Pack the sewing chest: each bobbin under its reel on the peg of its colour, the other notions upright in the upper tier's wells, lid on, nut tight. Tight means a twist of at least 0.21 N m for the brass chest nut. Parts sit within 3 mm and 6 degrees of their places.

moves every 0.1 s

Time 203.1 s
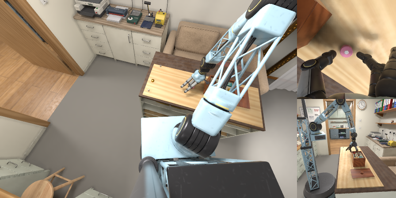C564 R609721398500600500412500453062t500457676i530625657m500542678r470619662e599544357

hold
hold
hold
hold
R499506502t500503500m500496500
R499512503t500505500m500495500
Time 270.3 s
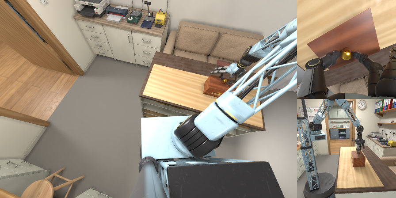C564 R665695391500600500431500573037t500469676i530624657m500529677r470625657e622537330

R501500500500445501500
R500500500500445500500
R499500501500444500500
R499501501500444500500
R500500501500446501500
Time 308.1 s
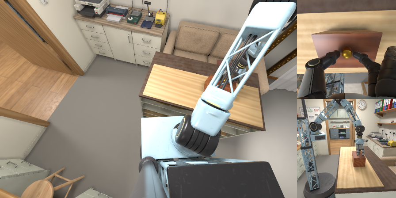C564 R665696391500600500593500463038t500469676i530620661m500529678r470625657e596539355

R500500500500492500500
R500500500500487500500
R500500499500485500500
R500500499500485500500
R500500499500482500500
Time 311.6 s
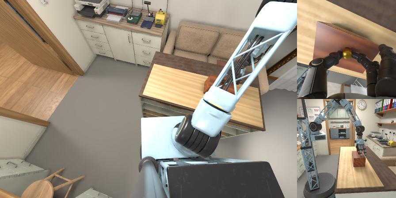C564 R665696392500600500600500501021t500479675i530601674m500523677r470599674e600538351

Ri500495502r500496502
Ri500495502
hold
hold
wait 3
R499499500500508501500
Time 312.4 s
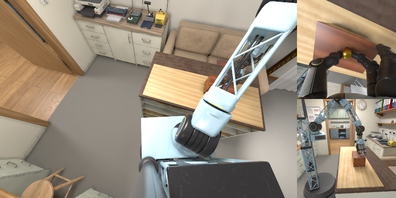C564 R665696392500600500600500500021t500479675i530595676m500523677r470595676e600538351

R499499500500515501500
R499499500500518500500
R499499500500517500500
R500499499500511500500
R500499499
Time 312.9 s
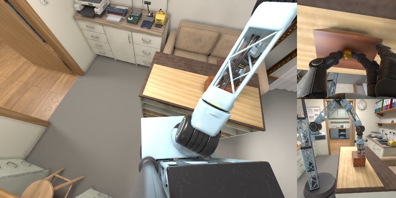C564 R665696392500600500597500478022t500479675i530595676m500523678r470595676e598539353

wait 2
Rt500515494m500475490
Rt500501500m500499500
Rt500499500m500501500
hold
Rt500500499
R500500500500501500500t500499499m500500499
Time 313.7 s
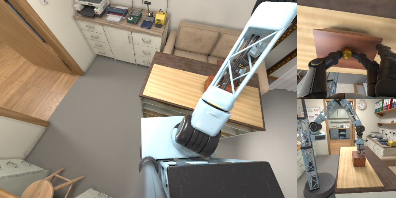C564 R665696392500600500597500477027t500476675i530595676m500526678r470595676e598539353

Rt500495500i500502499m500504500r500502499
Rt500493500i500514492m500505500r500515492
Rt500493501i500520489r500517491
Rt500496501i500518489m500501500r500516490
Ri500513491m500499500r500515489
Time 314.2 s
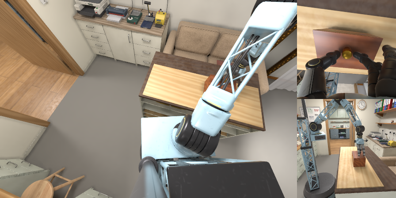C564 R665696392500600500597500476038t500469676i530612667m500530678r470610668e598539353

Ri500511492r500513490
Ri500509493r500509493
Ri500506495r500506496
hold
R500498500t500499500i500502499m500501500
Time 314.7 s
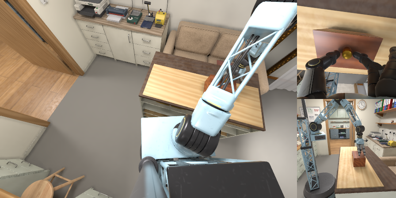C564 R665696392500600500597500476037t500469676i530623658m500529678r470624657e598539353

R500491500t500495500m500505500
R500482499500499500500t500492500m500508500
R500467495500495500500t500489500m500511500
R500456490500491500500t500488500m500512500
R501451483500484500500t500487500m500512500
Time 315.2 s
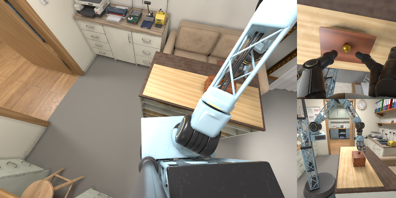C564 R665684390501600500598499482058t500459676i530625657m500540678r470625657e594532347

R501454476500477501500t500487500m500512500
R502461469500469501500t500487500m500512500
R502468464499465501500
R502476462499463500500
R502483465499465500500
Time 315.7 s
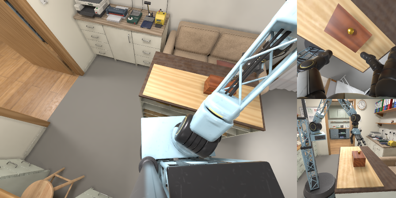C564 R666665375500600500594499534087t500444676i530625657m500554678r470625657e593518328

R502490474500474500500
R501494483500483501500
R500498493499492501500
R500499498
hold
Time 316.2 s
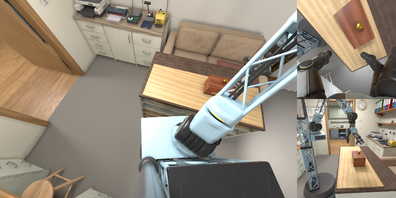C564 R666662367500600500581500559089t500443676i530625657m500555678r470625657e594514321

hold
hold
hold
hold
hold
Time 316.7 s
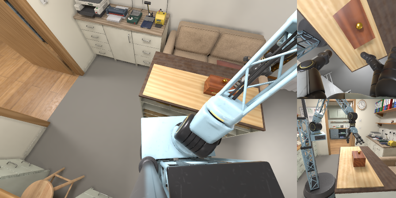C564 R666662367500600500581500559089t500443676i530625657m500555678r470625657e594514321

hold
hold
hold
hold
hold
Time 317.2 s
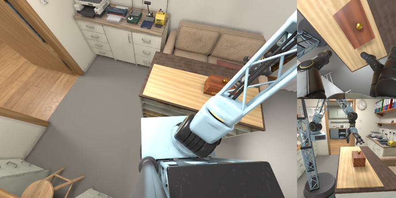C564 R666662367500600500581500559089t500443676i530625657m500555678r470625657e594514321

done
